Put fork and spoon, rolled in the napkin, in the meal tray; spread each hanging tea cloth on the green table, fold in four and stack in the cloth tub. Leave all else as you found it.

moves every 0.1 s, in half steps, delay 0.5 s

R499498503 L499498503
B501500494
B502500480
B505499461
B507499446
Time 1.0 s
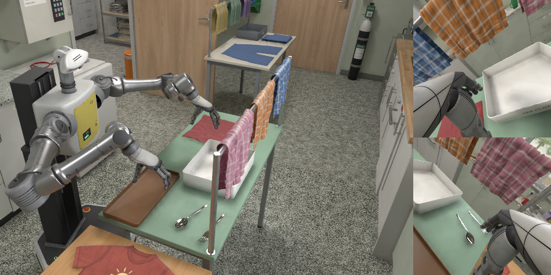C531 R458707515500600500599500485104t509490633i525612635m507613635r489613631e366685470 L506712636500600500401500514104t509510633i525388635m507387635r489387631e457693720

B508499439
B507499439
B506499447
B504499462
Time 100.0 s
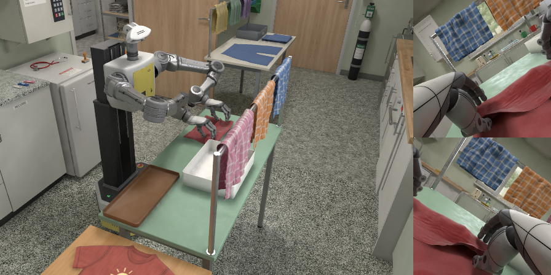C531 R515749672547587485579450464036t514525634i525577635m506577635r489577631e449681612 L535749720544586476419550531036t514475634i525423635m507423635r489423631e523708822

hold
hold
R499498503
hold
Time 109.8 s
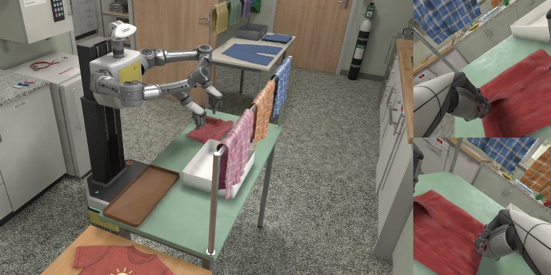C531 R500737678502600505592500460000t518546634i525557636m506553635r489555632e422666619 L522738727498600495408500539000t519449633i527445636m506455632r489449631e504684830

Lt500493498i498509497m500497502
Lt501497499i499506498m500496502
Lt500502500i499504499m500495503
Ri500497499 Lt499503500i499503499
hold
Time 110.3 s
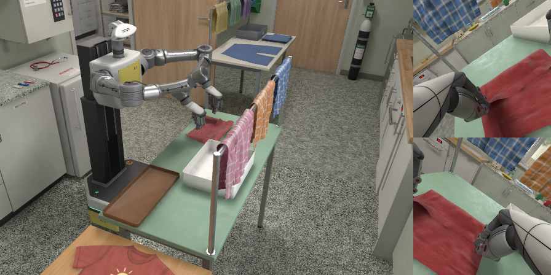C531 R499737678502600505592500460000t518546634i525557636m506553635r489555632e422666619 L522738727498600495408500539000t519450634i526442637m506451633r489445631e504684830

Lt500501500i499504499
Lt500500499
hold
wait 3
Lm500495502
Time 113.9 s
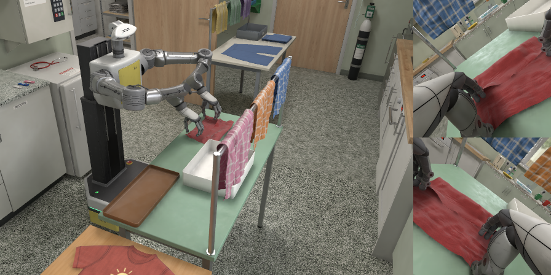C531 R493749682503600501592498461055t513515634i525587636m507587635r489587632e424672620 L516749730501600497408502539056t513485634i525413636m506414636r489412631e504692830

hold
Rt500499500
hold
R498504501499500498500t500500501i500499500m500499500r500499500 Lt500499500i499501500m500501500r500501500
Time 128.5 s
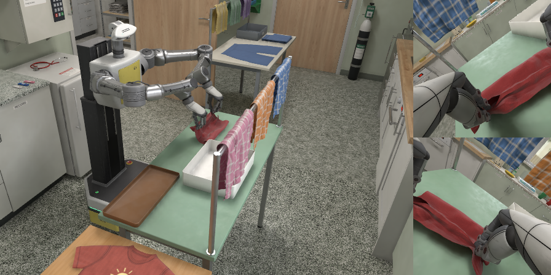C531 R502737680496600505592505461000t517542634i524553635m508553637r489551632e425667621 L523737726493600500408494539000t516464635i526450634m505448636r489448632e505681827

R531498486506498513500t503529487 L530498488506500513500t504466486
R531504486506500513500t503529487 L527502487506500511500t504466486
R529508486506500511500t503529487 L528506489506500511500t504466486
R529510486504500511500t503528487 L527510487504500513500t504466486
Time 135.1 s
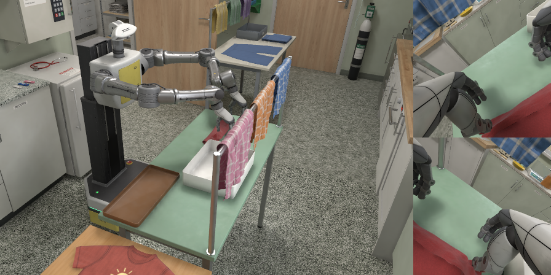C531 R533738669491599508592511461040t514522634i525578635m507579635r489579631e437672631 L551738713488599500409489540040t514477634i525422635m506421635r489421631e507681812

hold
hold
R494498502t500498500i500503500m500502500r500502500 L494498502t500501500i500498500m500499500r500499500
R491498505501500502500t499495500i500506500m500506500r500506500 L490498503501500502500t499504500i500495500m500495500r500495500
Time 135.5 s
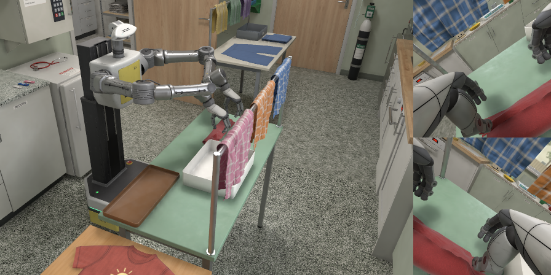C531 R528736672502600505592500461040t514522634i525578635m507579635r489579631e434668629 L547736715498600495408500540040t514477634i525422635m506421635r489421631e507682817

R489498510503500503500t499492500i500509500m500509500r500509500 L487498504501500504500t499508500i500492500m500492500r500492500
R487498513504500505500t498490500i500510500m500510500r500510500 L485498505501500504500t498510500i500490500m500490500r500489500
R483498514504500505500r500507500 L482498508500500506500t499509500i500492500m500492500
R480498517506500504500 L478498509501502508500
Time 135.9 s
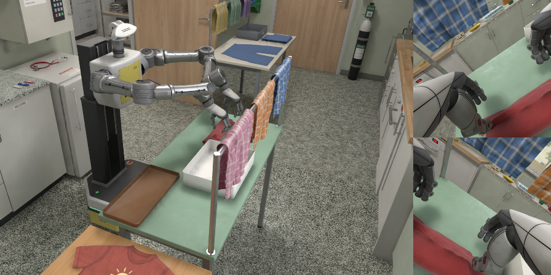C531 R528736672502600505592500461040t514522634i525578635m507579635r489579631e434668629 L547736715498600495408500539040t514477634i525422635m506421635r489421631e507682817

R479498519506500506500 L476498510501502508500
R479500519507498508500 L475500508501502510500
R481500519507498508500 L475500508501500510500
R480500517507498508500 L475500508501500510500
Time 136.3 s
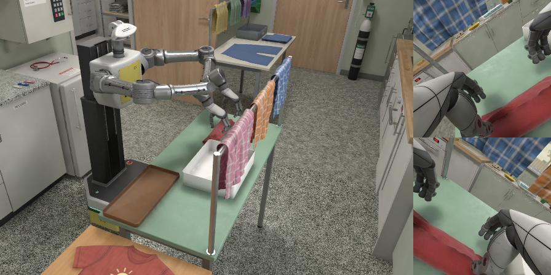C531 R526736674500600507592503461059t513514634i525589635m507589635r489589631e434668629 L544736716495600495408497539057t513486634i525412635m506412635r489411631e507681818

R481500519507498508500 L477500507501502510500
R481500519509498508500 L478500509500502513500
R483502518509500510500 L478500509501502516500
R482504516513500513500 L480504509502502518500
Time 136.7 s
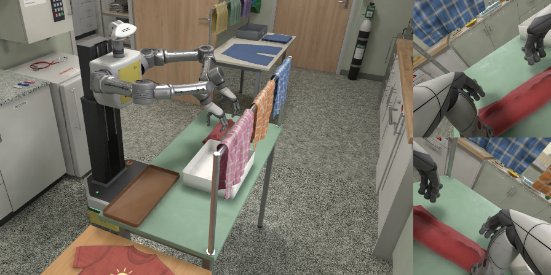C531 R522736678495599511592509462064t512511634i525591635m507591635r489591631e433668629 L539736718488599496409491540064t512490634i525409635m506409635r488409631e506681820

R484506516513498515500 L481506506502502518500
R489508512515496514500 L485508505502502520500
R494510508513498515500 L490508503502502518500
R497514503510498511500 L496512501501502515500e501502491
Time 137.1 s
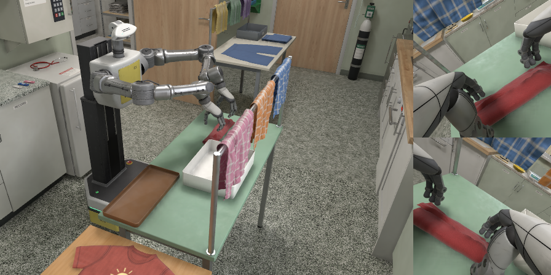C531 R519736682489598516592516464064t512511634i525591635m507591635r489591631e433669628 L535736720480598496410484541064t512490634i525409635m506409635r488409631e506680822

R500520500506500506500 L502518499501500508500
R503522497 L506522498
R511516494 L511518494
R516514493 L515514493
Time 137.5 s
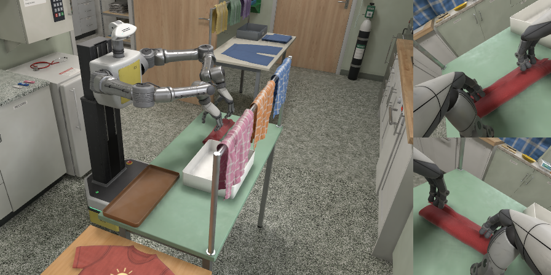C531 R516738686479595525590529467064t512511634i525591635m507591635r489591631e434673628 L531738721467594498414471542064t512490634i525409635m506409635r488409631e506681821

R520510491 L518510492
R520510489 L520510491
R518516490r500502500 L520510491
R518514492 L518512492
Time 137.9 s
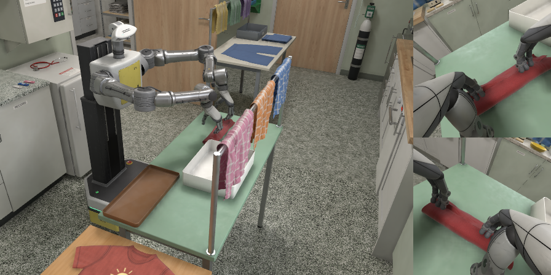C531 R516742686475592529589534468064t512511634i525591635m507591635r489591631e435677629 L532742721462592498416466542064t512490634i525409635m506409635r488409631e506682820

R516512493 L516514493
R516512493 L518512492
R520510489 L520508489
R522506489 L522504489
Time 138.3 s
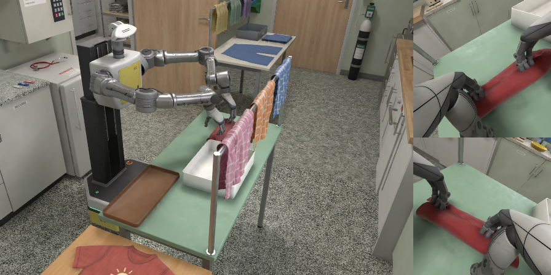C531 R521744684475592529589534468064t512511634i525591635m507591635r489591631e437680631 L536745719462592498416466542064t512490634i525409635m506409635r488409631e507684817

R522504489 L522502489
R522502491 L522502491
R522500491 L522500491
R522498491 L520498491
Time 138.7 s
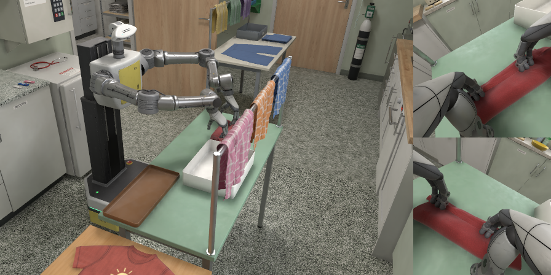C531 R525747682475593529589534468064t512511634i525591635m507591635r489591631e439682633 L540747717462592498416466542064t512490634i525409635m506409635r488409631e507686814

R518498490 L518498492
R515498493 L516498493
R511498494 L513498494
R508498498 L507498496
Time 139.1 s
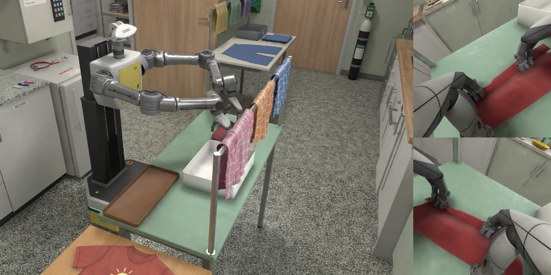C531 R530748680475592529589534468064t512511634i525591635m507591635r489592631e442684636 L545748715462592498416466542064t512490634i525409635m506409635r489409631e508687809

R504498499 L501498497
hold
hold
L498498501
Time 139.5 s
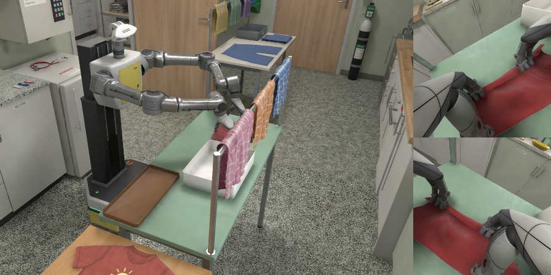C531 R534748678475592529589534468064t512511634i525591635m507591635r489592631e444685638 L549748713462592498416466542064t512490634i525409635m506409635r489409631e508687806

Rt500499500i500501500m500502500r500501500 Li500499500m500499500r500499500
R496494501499500498500t500498500i500503500m500504500r500503500 L496494501499500498500t500502500i500497500m500497500r500497500
R492490502499500496500 L492490501499500496500e502490499
R489486506498500494500t500498500 L490486501498500494500e502488506
R487484506495502491500 L486482502495498491500e501496515
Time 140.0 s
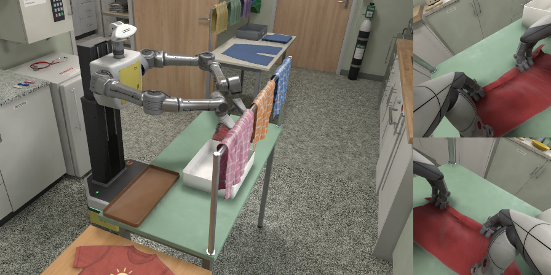C531 R535748678475593529589534468064t512511634i525591635m507591635r489592631e444685639 L550748713462593498416466542064t512490634i525409635m506409635r489409631e508687806

R484486509494504487500m500499500 L482486504494498487500e499504523
R481490513493504484500 L478492505493496484500
R478494511492502482500 L477498506492496482500
R480496511491502480500 L477498506491496480500
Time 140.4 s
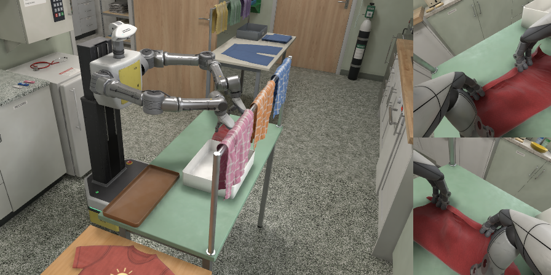C531 R535747678477593528589531468069t512509634i525594635m507594635r489594631e443683638 L550747713464593498415469542069t512491634i525407635m506406635r488406631e508685807

R480500509491504480500 L477500507491496480500
R482500508491504480500 L479500507491496480500
R484500507491504480500 L483502506492496482500
R487502506492504482500 L486504502492498482500
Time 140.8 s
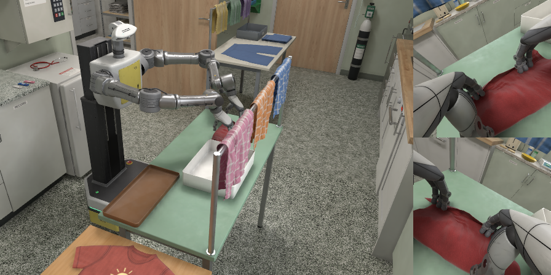C531 R532745680488597523591520465069t512508634i525594635m507594635r489595631e439679633 L546745713475597492411480541069t512491634i525407635m506406635r488406631e507686814

R491510505496502487500 L490512503494498487500
R494518502498502492500 L492518502496500493500
R496524501 L496522501
R496520501 L497520499
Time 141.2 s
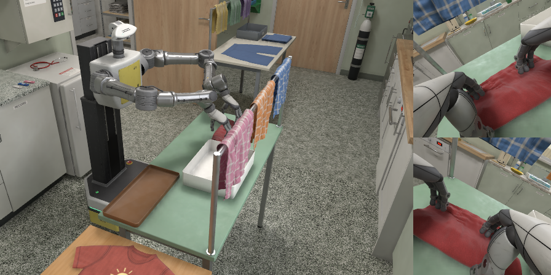C531 R529746681503598517592504461069t512508634i525594635m507594635r489595631e436675630 L543746714490598486408496539069t512491634i525407635m506406635r488406631e506689820

R496514501 L498516501
R497510499 L498510501
hold
hold
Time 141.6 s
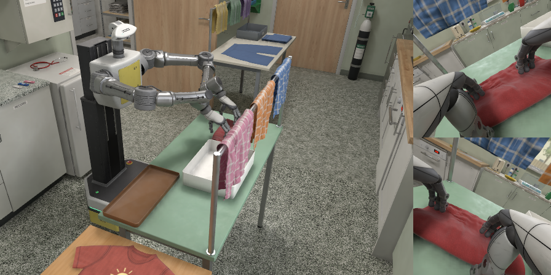C531 R529749682511598515591496460069t512508634i525594635m507594635r489595631e436676630 L542749715496598483408503539069t512491634i525407635m506406635r488406631e506694822

hold
Rt500502500i500497500m500498500r500498500 Lt500499500i500502500m500502500r500502500
Rt501505500i500494500m500495500r500495500 Lt501496500i500506500m500505500r500505500
Rr500495500
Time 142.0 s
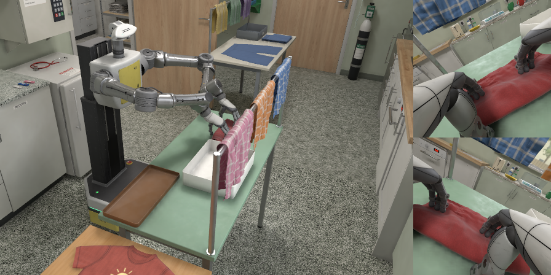C531 R529752682510598515591497460069t512508634i525594635m507594635r489595631e436678630 L542752715496598483408503539069t512491634i525407635m506406635r488406631e506696822

Rt501505500i500494500m500495500r500495500 Lt501496500i500506500m500505500r500505500
Rt501504500i500495500m500495500r500495500 Lt501496500i500505500m500505500r500505500
Rt501504500i500495500m500495500r500495500 Li500505500m500505500r500505500
Rt501504500i500495500m500495500r500495500 Lt501496500i500505500m500505500r500505500
Rt501504500i500495500m500495500r500495500 Lt501496500i500505500m500505500r500505500
Rt501504500m500495500r500495500 Lt501496500i500505500m500505500r500505500
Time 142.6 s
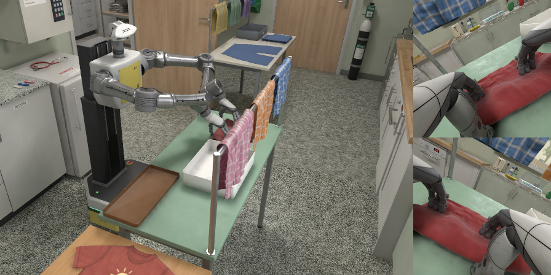C531 R529752682510598515591496460060t512512634i525588635m507589635r489590631e436678630 L542752715496598483408503539061t512488634i525412635m506410635r489410631e506696822

Rt501504500i500496500m500495500r500495500 Lt501496500i500505500m500505500r500505500
Rt501504500i500496500m500495500r500495500 Lt501496500i500504500m500505500r500505500
Rt501504500m500495500r500495500 Lt501496500i500505500m500505500r500505500
Rt501504500i500496500m500495500r500495500 Lt501496500i500504500m500505500r500505500
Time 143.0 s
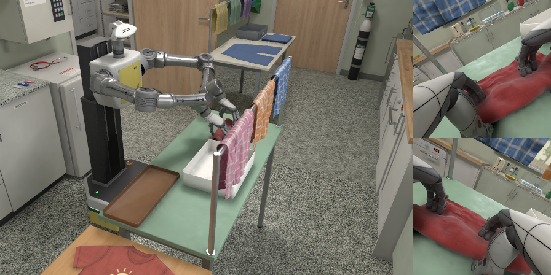C531 R529752682510598515592496460050t513517634i525582635m507583635r489585631e436678630 L542752715496598483408503539051t513484634i525418635m506416635r489416631e506696822

Rt501504500i500496500m500495500r500495500 Lt501496500i500504500m500505500r500505500
Rt501504500m500495500r500495500 Lt501496500i500504500m500505500r500505500
Rt501504500i500496500m500494500r500495500 Lt501495500i500504500m500505500r500505500
Rt501505500i500496500m500494499r500495500 Lt501495500i500505500m500505500r500505500
